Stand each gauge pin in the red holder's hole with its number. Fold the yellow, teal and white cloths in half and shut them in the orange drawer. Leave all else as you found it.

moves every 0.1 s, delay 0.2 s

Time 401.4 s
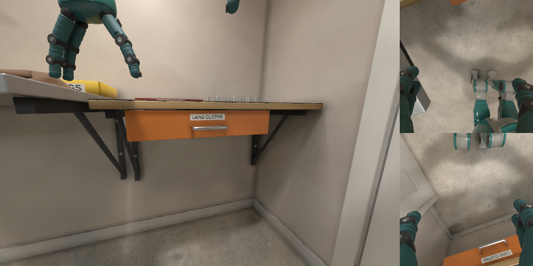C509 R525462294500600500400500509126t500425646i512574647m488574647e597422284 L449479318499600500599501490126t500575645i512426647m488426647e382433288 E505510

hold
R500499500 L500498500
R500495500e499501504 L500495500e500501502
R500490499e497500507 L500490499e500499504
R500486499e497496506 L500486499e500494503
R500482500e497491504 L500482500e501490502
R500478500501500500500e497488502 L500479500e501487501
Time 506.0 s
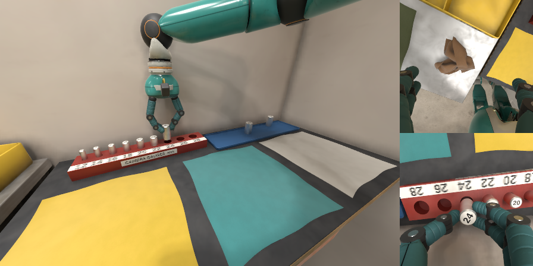C525 R476538345498600499407498463014t500484645i512516647m488514646e550466335 L404484243500600499571501571126t500575645i512426647m488426647e395450173 E454525

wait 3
R501501500
R501502500
R500503500
R500503500500500501500
R500503500
R500503500
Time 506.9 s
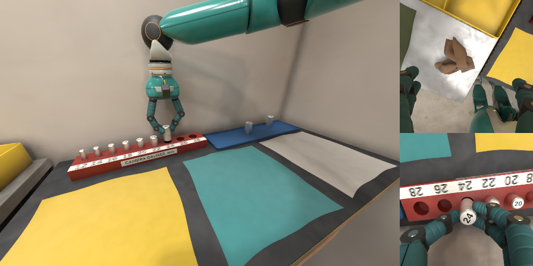C525 R476539345498600499407498463014t500484645i512516647m488514646e550467335 L404484243500600499571501571126t500575645i512426647m488426647e395450173 E454525

R500504499
R500504500
R500503500
R500503500
R500503500
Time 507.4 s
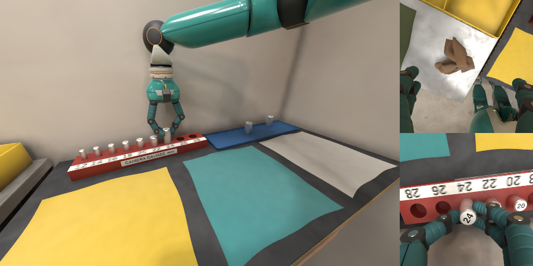C525 R476542345497600499407497463014t500484645i512516647m488514646e550468335 L404484243500600499571501571126t500575645i512426647m488426647e395450173 E454525

R500503500
R500502500
R500503500
R500503500
R500503500
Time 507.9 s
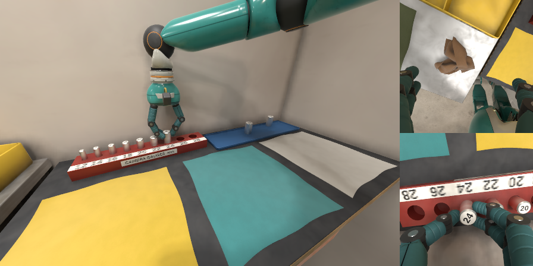C525 R476543345497600499407497463014t500484645i512516647m488514646e550469335 L404484243500600499571501571126t500575645i512426647m488426647e395450173 E454525

R500502500
hold
hold
hold
R500500500t500507498i500494498m500495498
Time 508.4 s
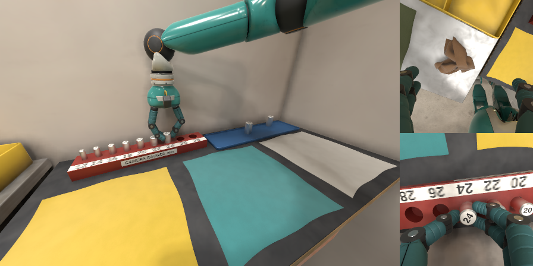C525 R476545345497600499407497463014t500484645i512516647m488514646e550470335 L404484243500600499571501571126t500575645i512426647m488426647e395450173 E454525

Rt500499500i500499500m500499500
Rt500498500i500502500m500502500
Rt500498500i500503500m500503500
Rm500503500
Rt500499500i500502500
Rt500499499i500502500
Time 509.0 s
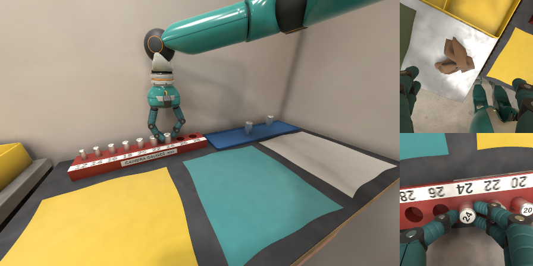C525 R476545345497600499407497463019t500481645i512518647m488517646e550470335 L404484243500600499571501571126t500575645i512426647m488426647e395450173 E454525

Ri500502500
hold
Ri500502500
Ri500502500
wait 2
R500492500t500494501i500510501m500507500
R501484500t500493501i500511501m500508501
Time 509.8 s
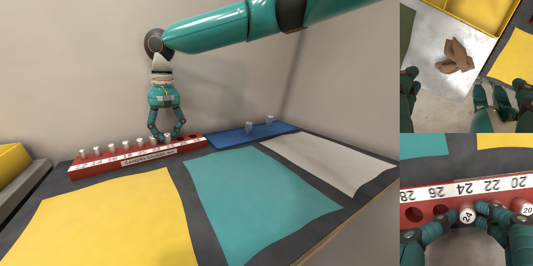C525 R476545345497600499407497463022t500480644i512519646m488518646e550470335 L404484243500600499571501571126t500575645i512426647m488426647e395450173 E454525

R504476502i500507500
R511473505i500501500m500504500
R523480510501500500500m500502500
R534491516i500498500e531488500
R540498519
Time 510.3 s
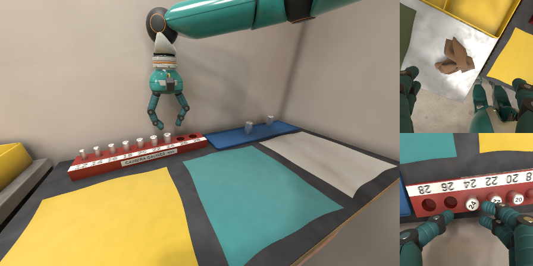C525 R479534346497600500407497463036t500473645i512528647m488525647e553465335 L404484243500600499571501571126t500575645i512426647m488426647e395450173 E454525

R541499519501500500500
R541500518
R540501518
R540501518
R540500518501500500500
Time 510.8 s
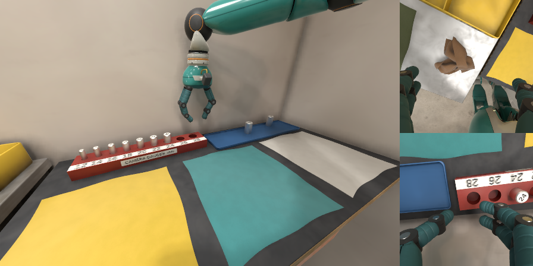C525 R501533356497600502407498464036t500473645i512526647m488526647e572461333 L404484243500600500571501571126t500575645i512426647m488426647e395450173 E454525

R540500518
R540501518501500500500
R540501519
R540500519501500500500
R540500518
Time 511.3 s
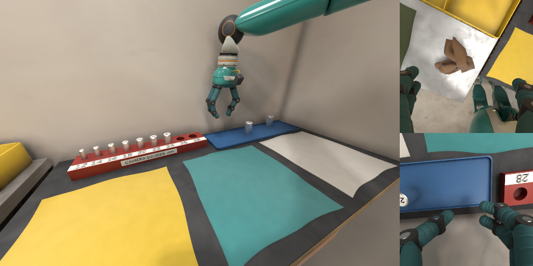C525 R524534366496600503407498463036t500473645i512526647m488526647e588458328 L404484243500600500571501571126t500575645i512426647m488426647e395450173 E454525

R540500518501500500500
R540500519
R540500519501500500500
R540501518502500500500
R541501518
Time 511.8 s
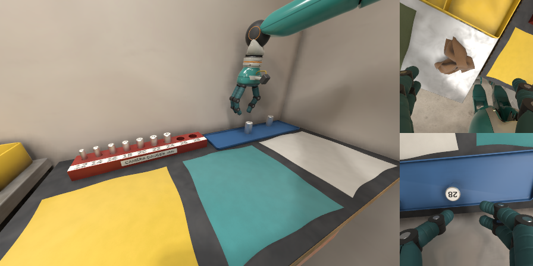C525 R546534377496600505407498463036t500473645i512526647m488526647e598455323 L404484243500600500571501571126t500575645i512426647m488426647e395450173 E454525

R540500519
R540500519501500500500
R539502518
R538504518
R531508516501500499500
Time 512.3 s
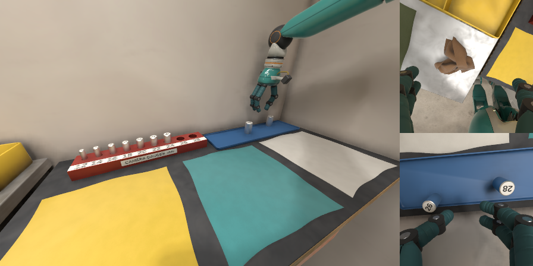C525 R569534387496600507407499463036t500473645i512526647m488526647e603453319 L404484243500600500571501571126t500575645i512426647m488426647e395450173 E454525

R523512513
R515511509e496503503
R509508506
hold
R501500500
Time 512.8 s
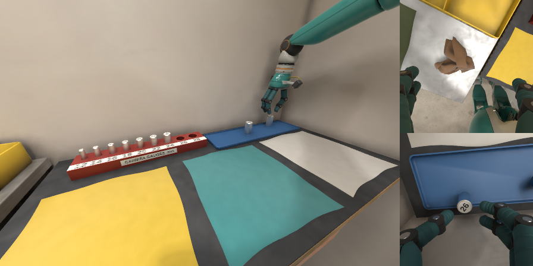C525 R582538395497600508408500462036t500473645i512526647m488526647e603455322 L407483242500600499570501572126t500575645i512426647m488426647e398449172 E454525

hold
hold
R500502501t500502500i500497500m500497500
R500505501t500504499i500497499m500497499
R500507500t500502500i500497500m500498500
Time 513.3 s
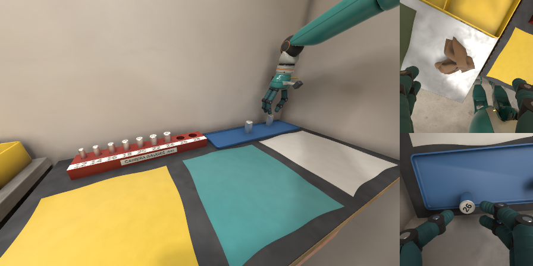C525 R582538396497600508408500462036t500473645i512526647m488526647e603455323 L407483242500600499570501572126t500575645i512426647m488426647e398449172 E454525

R500509500t500505499i500496499m500496499
R500510501t500499500i500501500m500501500
R500511501t500499500i500500501m500500501
R500510500t500498501i500501501m500501501
R500508500
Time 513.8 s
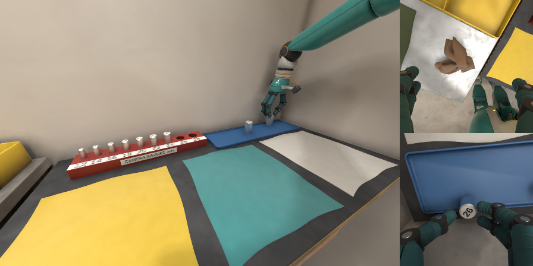C525 R582543396497600508408500462029t500477645i512523646m488523646e602457324 L407483242500600499570501572126t500575645i512426647m488426647e398449172 E454525

R500505500
R500504500
hold
hold
hold
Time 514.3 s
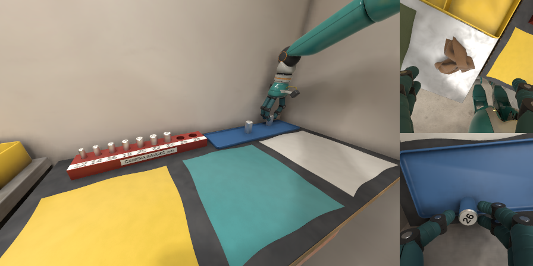C525 R582546396497600508408500462031t500475646i512523647m488523647e601459324 L407483242500600499570501572126t500575645i512426647m488426647e398449172 E454525

hold
hold
R500499500
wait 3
Rt500505500i500494500m500494500
hold
Rt500505500i500494500m500494500
Rt500502499i500498499m500498499
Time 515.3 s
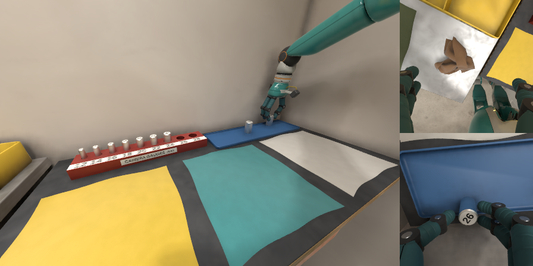C525 R582546396497600508408500462030t500476646i512523647m488523647e601459324 L407483242500600499570501572126t500575645i512426647m488426647e398449172 E454525

Rt500505498i500495498m500496498
Rt500510496i500492497m500493497
Rt500508497i500493498m500494498
Rt500509497i500493498m500494498
Rm500494498
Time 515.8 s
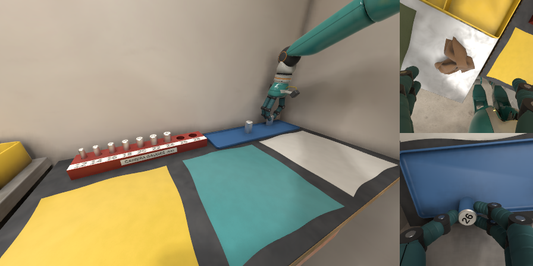C525 R582546396497600508408500462018t500482645i512517646m488517646e601459324 L407483242500600499570501572126t500575645i512426647m488426647e398449172 E454525

Rt500509497i500492497m500493498
Rt500509497i500491497m500492498
Rt500510497
hold
R500495500t500511496i500491497m500492497
R500488500
R500478500i500490497
R500469500t500512495m500491497
R495466497t500513495i500489497m500490497
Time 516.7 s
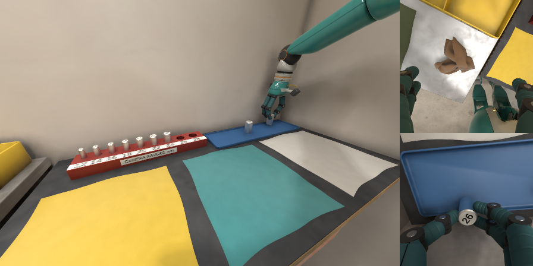C525 R582545396497600508408500462017t500482645i512517646m488516646e601458324 L407483242500600499570501572126t500575645i512426647m488426647e398449172 E454525

R485467492i500489496
R475476487
R466489483
R461498482
R460500481499500501500
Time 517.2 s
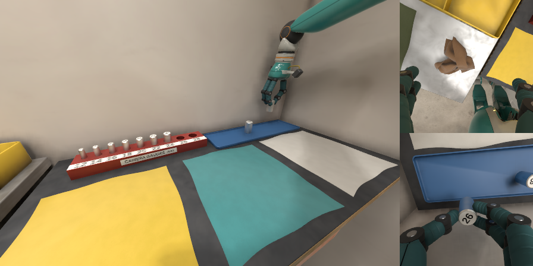C525 R576528393497600508408500462017t500482645i512517647m488516646e604451320 L407482242500600499570501572126t500575645i512426647m488426647e398449172 E454525

R460500481
R459500480
R459500480t500512496i500490497m500492497
R460500481e489500507
R460499482
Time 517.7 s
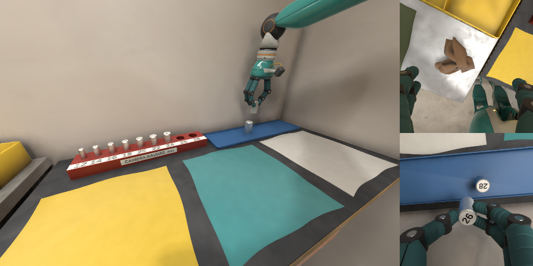C525 R554527382496600507408499462017t500482645i512517646m488516646e603451321 L407482242500600499570501572126t500575645i512426647m488426647e398449172 E454525

R460499481t500511496i500491497
R461503480499500500500t500510496m500493497
R459499481t500509496i500492497
R459499481t500508497m500494498
R460500481i500493497
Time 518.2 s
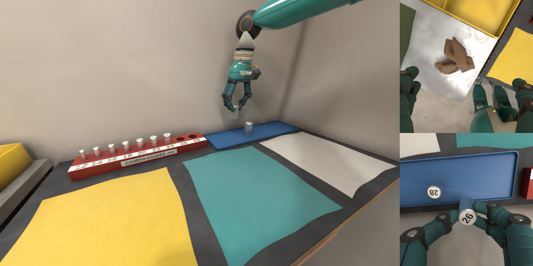C525 R532529371496600507407499463017t500482645i512517647m488516646e594455324 L404485243500600499571501571126t500575645i512426647m488426647e395451173 E454525

R460500480t500510496i500492497m500493498
R461500481t500511496i500491497m500492497e474504510
R460499481t500512496i500490497m500491497e471503509
R459499481t500512495e470505508
R459500481500500501500e469505507
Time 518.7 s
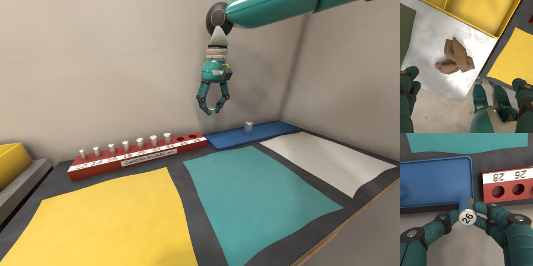C525 R510529360496600507407499463017t500482645i512517647m488516646e582458330 L404484243500600499571501570126t500575645i512426647m488426647e395450173 E454525

R461505481t500511496
R468509485
R479516491
R490520496t500510496m500492497
R496516499
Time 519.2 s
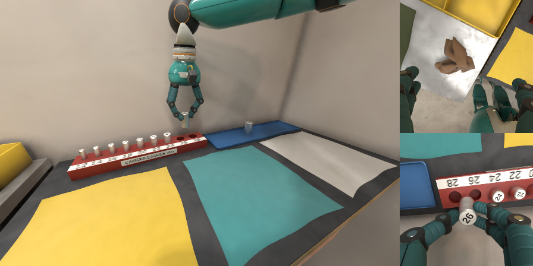C525 R489531350495600507407498463017t500483645i512517647m488516646e565461334 L404484243500600499571501571126t500575645i512426647m488426647e395450173 E454525

R498508500i500491497
hold
R500500499
hold
hold
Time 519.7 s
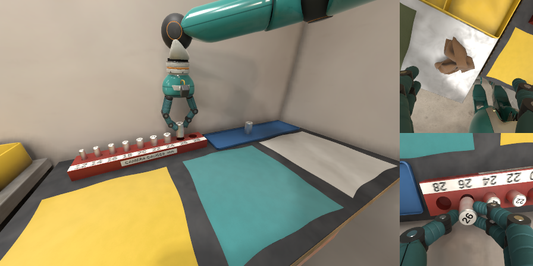C525 R485538349495600506407498463017t500482645i512517647m488516646e561465335 L404484243500600499571501571126t500575645i512426647m488426647e395450173 E454525

R500500501
R499502501
R499503500500500499500
R500503500
R500503500501500499500
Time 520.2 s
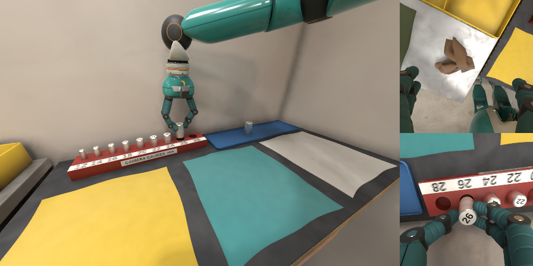C525 R485539349495600506407498463017t500482645i512517647m488516646e561465335 L404484243500600499571501571126t500575645i512426647m488426647e395450173 E454525

R500503500
R499503500
R500503500
R500503500
R500503500
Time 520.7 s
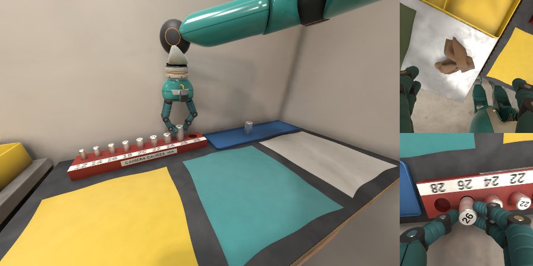C525 R485541349497600507407500463017t500482645i512517647m488516646e560466335 L404484243500600499571501571126t500575645i512426647m488426647e395450173 E454525

R500503500
R500503500
R500503500
R500503500
R500503500
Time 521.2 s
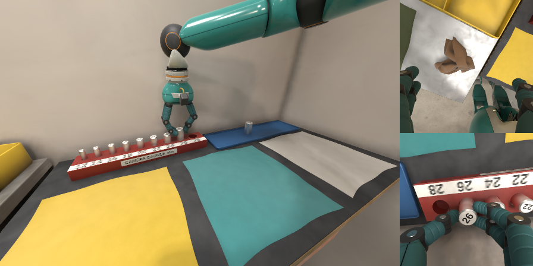C525 R485543349497600507407500463017t500482645i512517647m488516646e560467335 L404484243500600499571501571126t500575645i512426647m488426647e395450173 E454525

R501503500
R501502500
R500501500
hold
hold
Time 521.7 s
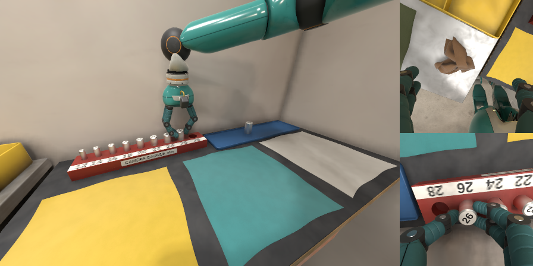C525 R485545349497600507407499463017t500482645i512517647m488516646e560468335 L405484243500600499571501571126t500575645i512426647m488426647e395450173 E454525

hold
Rt500505499i500495499m500496499
Rt500501500i500500501m500499500
Rt500499500i500502500m500502500
Rt500498500i500503500m500503500
Rt500497499i500503499m500503499
Rm500502500
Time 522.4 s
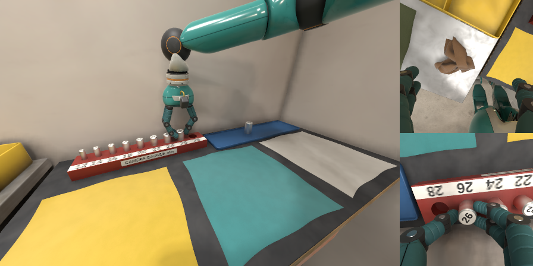C525 R485545349497600507407499463020t500481646i512518648m488517647e560468335 L404484243500600499571501571126t500575645i512426647m488426647e395450173 E454525

Rt500499500i500503500
Rm500501500
Ri500503500
hold
Ri500504501
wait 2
R500493500t500494500i500511501m500507501
R500484500i500512500m500507500
